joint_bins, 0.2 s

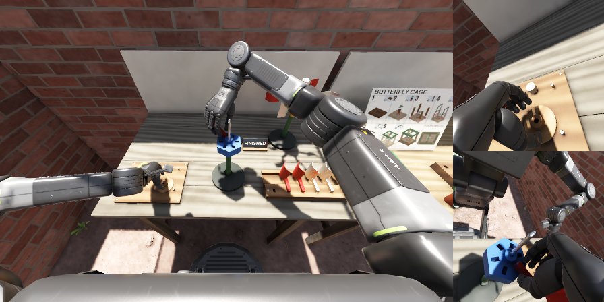R joints 86 6 -72 51 119 -104 -85, 462 14 257, -9 1 -100, -76 65 8, 20, tips 16 29 124, 20 66 126, 4 62 125, -13 59 122, -27 59 109. L joints 76 67 -110 130 23 -68 104, 378 271 54, 3 -9 -100, -94 -33 0, 51, tips 15 -15 125, 21 -82 126, 4 -80 125, -12 -80 122, -28 -80 109. Torso joints 375. Base. Head 0 50. Camera 71 2 613, 64 0 -77, 0 -100 0

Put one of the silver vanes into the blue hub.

137 126 133 125 131 120 134 93 128 127 128 129 128 129 128 131 128 128 133 128 129 130 128 128 128 128 128 128 128 128 120 128 121 127 128 126 127 128 129 127 128 130 128 128 128 128 128 128 128 128 128 128
